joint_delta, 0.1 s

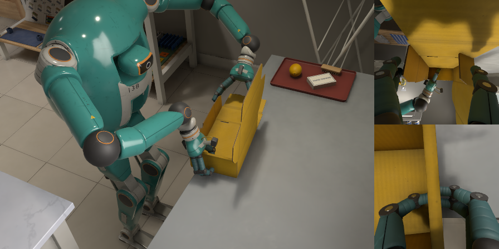R joints 77 50 -83 114 -135 75 -6, 473 -127 807, 42 -3 -91, 8 -99 7, 4, tips 0 -15 129, 12 6 130, -12 6 130. L joints 39 69 -44 102 -59 50 16, 423 179 849, 5 -80 -60, 100 7 0, 126, tips 0 75 146, 12 -74 146, -12 -74 146. Torso joints 470. Base. Camera 896 -901 1835, -40 62 -68, 88 47 -8

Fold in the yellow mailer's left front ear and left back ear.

R499498499499498501501496t500518488i500485490m500484489 L501497497499496498502500t500501499i500500500m500501500 B500500500
